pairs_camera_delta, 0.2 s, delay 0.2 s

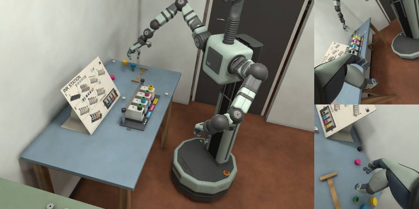R -165 -337 1910, -7 80 59, -98 4 -18, 42, tips 13 12 104, 20 67 106, 5 67 105, -8 34 55. L 208 159 1246, -7 80 59, 41 56 -72, 39, tips 13 -14 105, 20 -65 105, 5 -65 105, -8 -34 56. Base. Camera 1864, 7 -80 -59

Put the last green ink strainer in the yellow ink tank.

R: position x=-15 y=-2 z=+98 rotation rx=+0.0 ry=+0.1 rz=+0.1 grip=+1 thumb thumb_x=+0 thumb_y=+0 thumb_z=+0 index index_x=+0 index_y=+0 index_z=+0 middle middle_x=+0 middle_y=+0 middle_z=+0 ring ring_x=+0 ring_y=+0 ring_z=+0 | L: position x=+0 y=+0 z=+0 grip=-1 thumb thumb_x=+0 thumb_y=+0 thumb_z=+0 index index_x=+0 index_y=+0 index_z=+0 middle middle_x=+0 middle_y=+0 middle_z=+0 ring ring_x=+0 ring_y=+0 ring_z=+0 | base forward=+0 left=+0 turn_left=+0.0
